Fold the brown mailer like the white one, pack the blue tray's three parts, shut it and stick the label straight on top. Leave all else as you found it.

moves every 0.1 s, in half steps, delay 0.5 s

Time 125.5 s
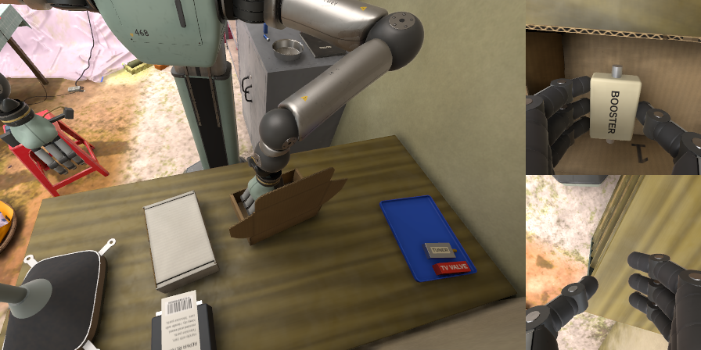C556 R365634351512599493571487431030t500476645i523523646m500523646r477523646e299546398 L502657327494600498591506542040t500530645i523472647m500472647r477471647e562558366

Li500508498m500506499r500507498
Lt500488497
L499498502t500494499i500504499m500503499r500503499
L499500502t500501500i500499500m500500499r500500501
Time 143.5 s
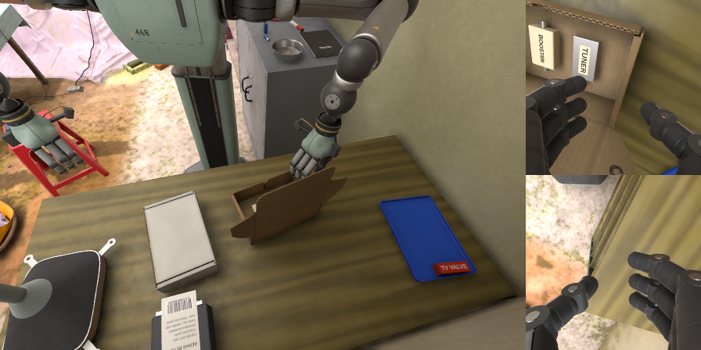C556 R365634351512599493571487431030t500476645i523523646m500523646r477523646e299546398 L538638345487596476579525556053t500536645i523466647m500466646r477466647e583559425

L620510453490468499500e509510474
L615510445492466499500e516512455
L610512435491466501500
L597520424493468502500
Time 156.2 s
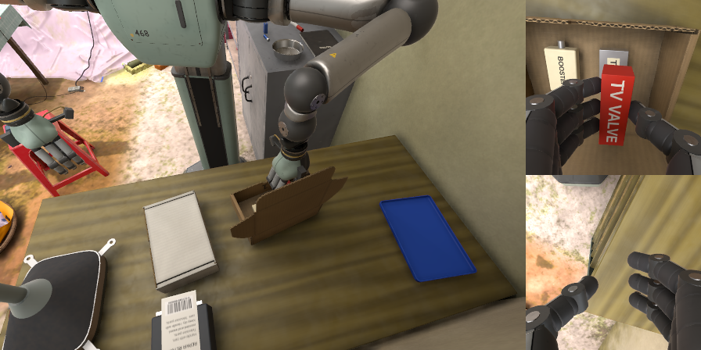C556 R365634351512599493571487431030t500476645i523523646m500523646r477523646e299546398 L519642335503600494591500542022t500521645i523482647m500482646r477481646e573552381

L499540502
L501524503
L499510504
L499502504
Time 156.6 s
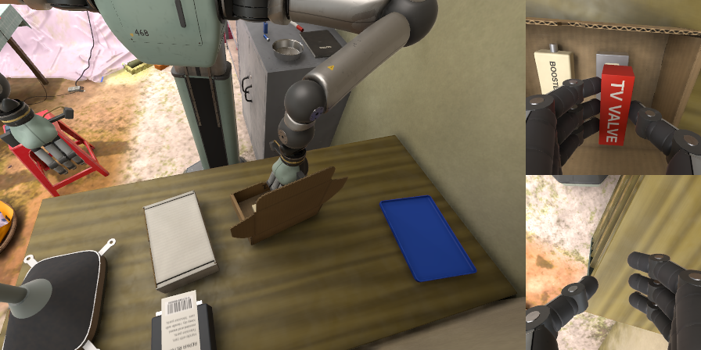C556 R365634351512599493571487431030t500476645i523523646m500523646r477523646e299546398 L520650335503600494590500543022t500521645i523482647m500482646r477481646e572552380

hold
hold
L500498500
hold
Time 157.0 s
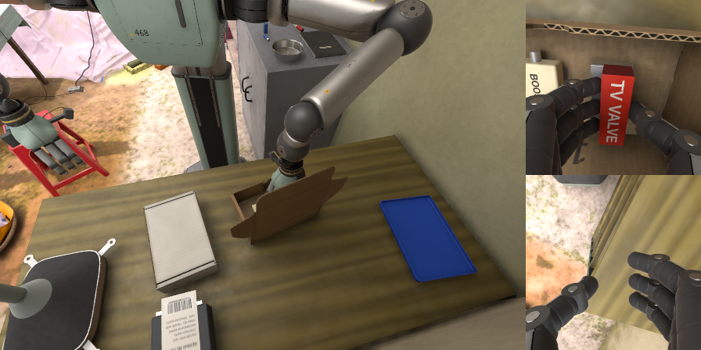C556 R365634351512599493571487431030t500476645i523523646m500523646r477523646e299546398 L520659335503600494590500543022t500521645i523482647m500482646r477482646e571556378

L499500502
hold
L499498502
hold
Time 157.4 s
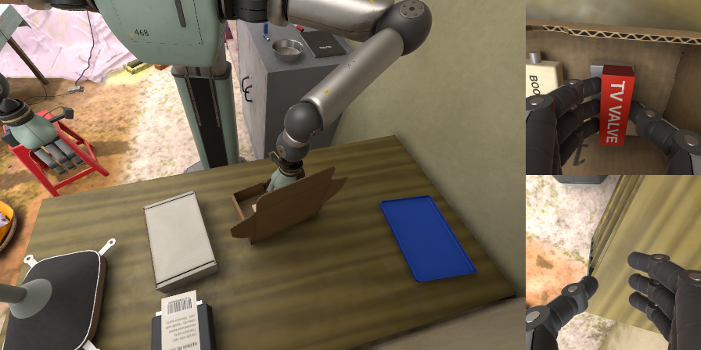C556 R365634351512599493571487431030t500476645i523523646m500523646r477523646e299546398 L520659335503600494590500543022t500521645i523482647m500482646r477482646e571556378

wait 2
Lm500505499
Lt500495498i500503499m500502499r500503499
Lt500501500i500500501m500500499r500499500
Li500499500m500499500
Lr500499500
Lt500501500i500499499m500499500r500499500
Li500498500m500498500r500498500
Lt500506500i500494500m500495500r500495500
Lt500506500i500493500m500494500r500494500
Lt500504500
Lm500497500r500497500
hold
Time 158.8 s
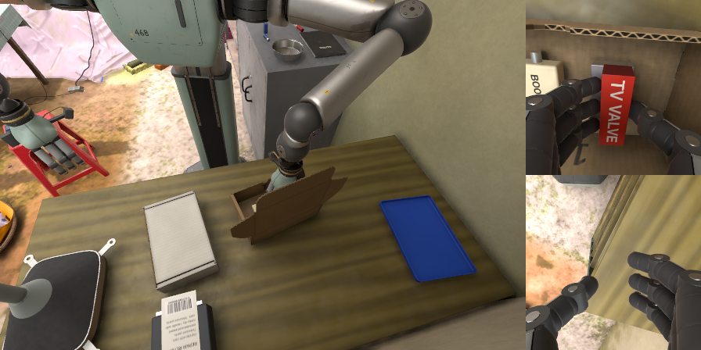C556 R365634351512599493571487431030t500476645i523523646m500523646r477523646e299546398 L519659335503600494590500543025t500523645i523480647m500480646r477480646e571556378

hold
hold
hold
L501500503
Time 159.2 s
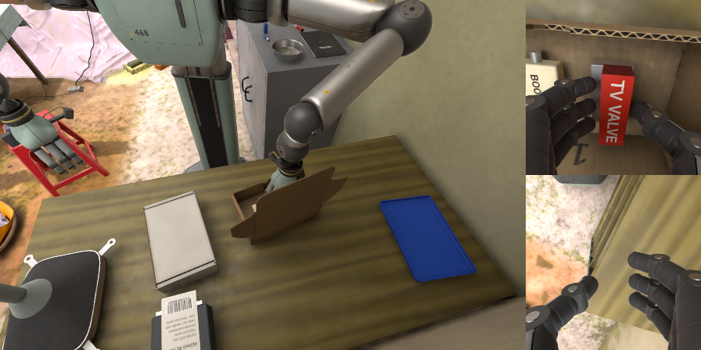C556 R365634351512599493571487431030t500476645i523523646m500523646r477523646e299546398 L519659335503600494590500543036t500528645i523474647m500475646r477475647e571556378

hold
L501494503
L499484504
L499464504
L498444506
L498432512
L498430523
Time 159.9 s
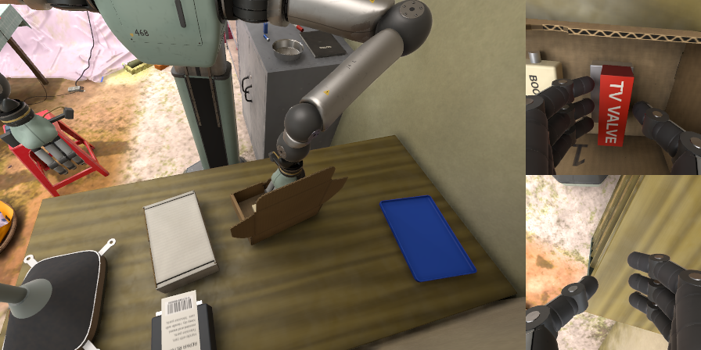C556 R365634351512599493571487431030t500476645i523523646m500523646r477523646e299546398 L520659335503600494590500543037t500528645i523473647m500473646r477473647e571556378

L498442529
L499466534
L500486525501500498500
L500496513
